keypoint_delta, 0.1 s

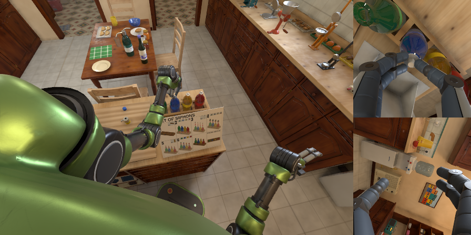R 605 634 165, 94 24 25, 12 -90 41, 80, tips 0 -49 146, 12 48 147, -12 48 147. L -13 715 629, -3 100 -5, 66 5 75, 9, tips 0 12 144, 12 -14 146, -12 -15 147. Base. Camera 934, 0 85 53, 100 0 0

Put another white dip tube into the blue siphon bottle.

R500500500499504498500496502t500501500i500501500m500501500 L500500500494499493506500507t500496498i500503498m500504498 B500500500
